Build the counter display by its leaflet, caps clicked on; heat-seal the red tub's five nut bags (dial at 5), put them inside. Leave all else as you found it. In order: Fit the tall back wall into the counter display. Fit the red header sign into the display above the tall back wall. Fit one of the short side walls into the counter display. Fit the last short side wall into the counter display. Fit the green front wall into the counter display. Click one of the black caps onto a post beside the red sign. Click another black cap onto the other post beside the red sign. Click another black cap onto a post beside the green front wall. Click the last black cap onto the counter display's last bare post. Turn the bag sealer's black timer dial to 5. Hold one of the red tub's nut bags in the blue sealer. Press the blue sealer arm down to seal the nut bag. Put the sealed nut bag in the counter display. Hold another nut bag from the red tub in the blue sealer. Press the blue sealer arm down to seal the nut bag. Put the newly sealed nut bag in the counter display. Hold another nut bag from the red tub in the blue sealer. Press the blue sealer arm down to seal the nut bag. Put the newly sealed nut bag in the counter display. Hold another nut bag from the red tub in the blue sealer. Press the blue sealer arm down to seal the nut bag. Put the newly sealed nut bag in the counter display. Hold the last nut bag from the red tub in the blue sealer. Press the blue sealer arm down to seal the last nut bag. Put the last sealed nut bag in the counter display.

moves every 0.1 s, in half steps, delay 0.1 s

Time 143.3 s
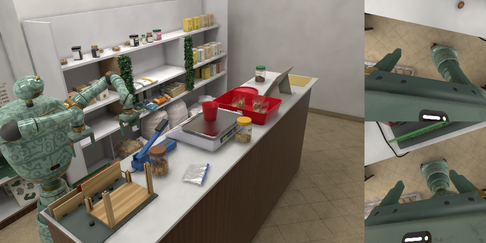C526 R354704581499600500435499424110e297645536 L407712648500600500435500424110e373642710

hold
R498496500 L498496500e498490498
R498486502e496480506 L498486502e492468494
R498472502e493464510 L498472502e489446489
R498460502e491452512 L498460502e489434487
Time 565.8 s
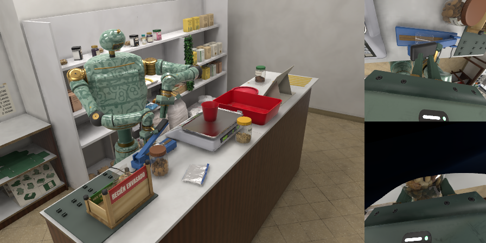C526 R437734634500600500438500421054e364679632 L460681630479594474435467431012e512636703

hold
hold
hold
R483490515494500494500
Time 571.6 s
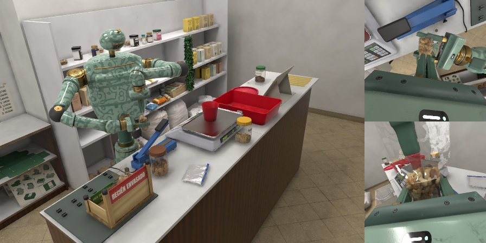C526 R439686629596504529529500404069e319657608 L432670627500600500404500470002e490621669

R500498500500500500516
hold
hold
hold
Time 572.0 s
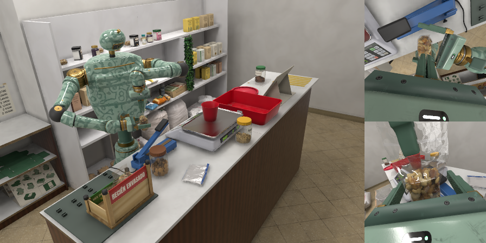C526 R440686629596504529529500404100e319657607 L432670626500600500404500470002e490621669

hold
R494500500
R472502492
R447502483
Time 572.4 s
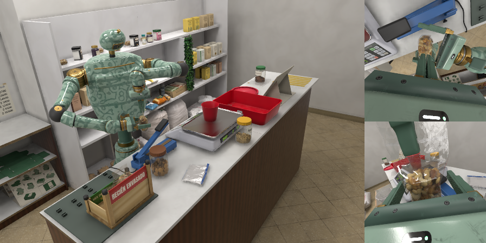C526 R439686629596504529529500404100e317656607 L432670626500600500404500470002e490621669

R425504478
R417504473
R431502478
R453502485
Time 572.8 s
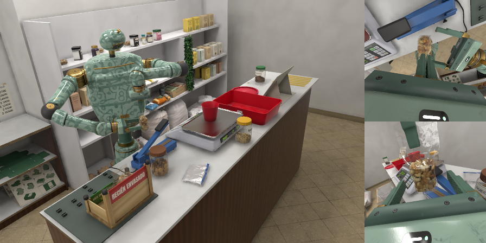C526 R423687624596504529529500404100e305651608 L431670626500600500404500471002e490621669

R476502495
hold
hold
R500498500
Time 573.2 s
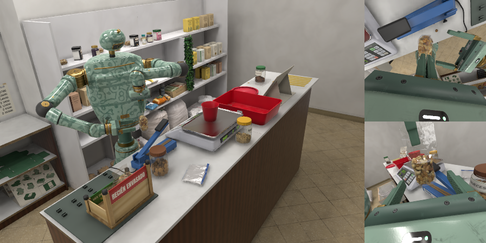C526 R419687622596504529529500404100e303650609 L432670627500600500404500471002e490621669

hold
hold
hold
hold
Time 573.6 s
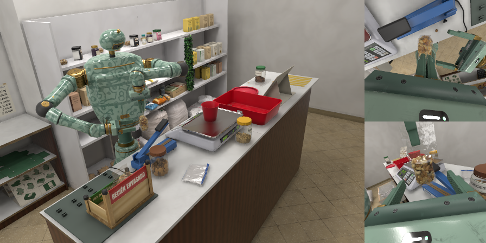C526 R419687622596504529529500404100e303650609 L432670626500600500404500471002e490621669

B501498500
B504493500
B507488500
B510483500
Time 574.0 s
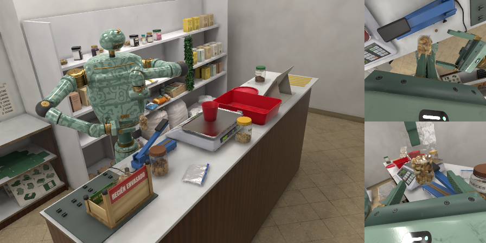C526 R418687621596504529529500404100e301650606 L431670625500600500404500471002e488621666

B513477500
B516472500
B519468500
B522464500
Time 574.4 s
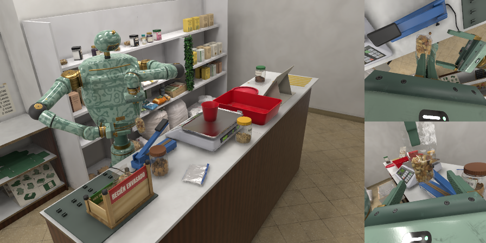C526 R410687611596504529529500404100e293650596 L423670616500600500404500471002e480621656

L498498498 B524460500
B525457500
B526454500
B528452500
